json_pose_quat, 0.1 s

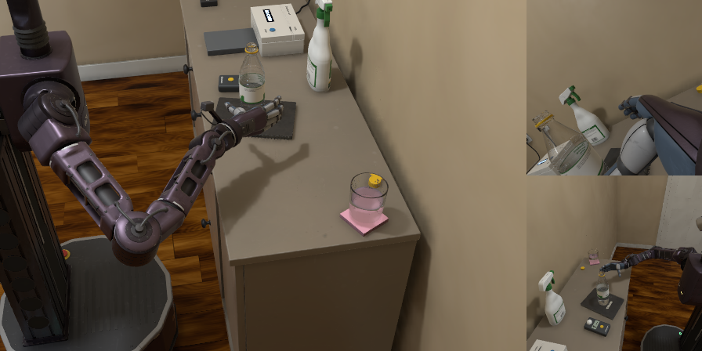R 513 -46 139, 19 97 -16, 98 -18 10, 81, tips 13 -21 97, 18 100 98, 3 100 99, -11 101 96, -24 97 78. Camera 312 -1272 1033, 13 73 -67, 98 -18 0
{"arm": {"position": [0.513, -0.046, 0.139], "rotation": [0.385, -0.563, -0.514, -0.520], "gripper": 0.081, "thumb": [0.013, -0.021, 0.097], "index": [0.018, 0.100, 0.098], "middle": [0.003, 0.100, 0.099], "ring": [-0.011, 0.101, 0.096], "little": [-0.024, 0.097, 0.078]}}

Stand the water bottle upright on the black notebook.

{"arm": {"position": [0.515, -0.046, 0.137], "thumb": [0.013, -0.022, 0.097], "index": [0.018, 0.101, 0.097], "middle": [0.003, 0.100, 0.098], "ring": [-0.010, 0.101, 0.096], "little": [-0.023, 0.097, 0.079]}}
